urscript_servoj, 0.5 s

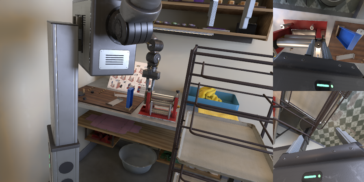R joints 9 140 21 125 -77 56 138, 300 -414 1450, 0 0 -100, 0 -100 0, 110. L joints 97 29 -128 108 -55 -4 -158, 480 243 1015, 1 0 -100, -61 80 -1, 24. Torso joints 924. Base. Camera -225 -862 1423, 46 83 -32, 89 -45 10
servoj([0.1492, 2.4408, 0.3611, 2.1755, -1.3361, 0.9774, 2.4025]) # right
rq_move(0) # right
servoj([1.7002, 0.5100, -2.2314, 1.8765, -0.9631, -0.0672, -2.7526]) # left
rq_move(200) # left
set_torso([0.924])
set_base([0.000, 0.000, 0.0000])

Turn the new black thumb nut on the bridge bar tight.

servoj([1.6854, 0.5180, -2.2041, 1.8733, -0.9874, -0.0737, -2.5458]) # left
rq_move(165) # left
set_base([0.000, 0.000, -0.0001])
